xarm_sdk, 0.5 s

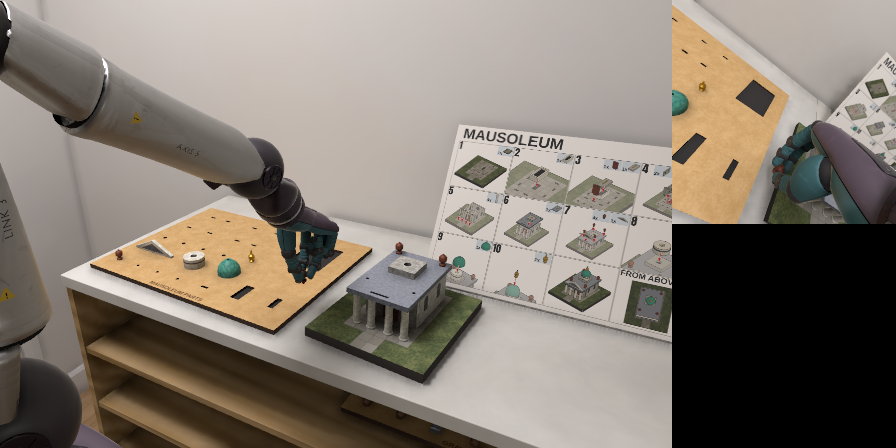R 497 -39 82, 2 0 -100, 100 -5 2, 4, tips 15 36 124, 24 56 126, 6 55 125, -10 43 56, -22 42 51. Base. Camera -121 -458 486, 79 46 -40, 50 -86 0
arm.set_servo_cartesian([496.6, -39.1, 82.4, 179.0, 0.1, 87.3])
arm.set_gripper_position(38)
arm.move_thumb(14.7, 36.2, 124.1)
arm.move_index(24.1, 55.9, 125.8)
arm.move_middle(6.1, 55.1, 125.1)
arm.move_ring(-10.1, 42.9, 55.7)
arm.move_little(-21.8, 41.6, 50.7)
base.move(0.0, 0.0, 0.0)

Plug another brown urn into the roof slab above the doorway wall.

arm.set_servo_cartesian([515.9, -169.6, 139.5, 178.3, 0.1, 86.8])
arm.set_gripper_position(0)
arm.move_thumb(15.0, 46.0, 121.2)
arm.move_index(22.6, 49.3, 123.6)
arm.move_middle(5.8, 51.8, 123.2)
arm.move_ring(-10.3, 43.1, 55.3)
arm.move_little(-21.3, 41.2, 51.3)
base.move(0.0, 0.1, 0.0)
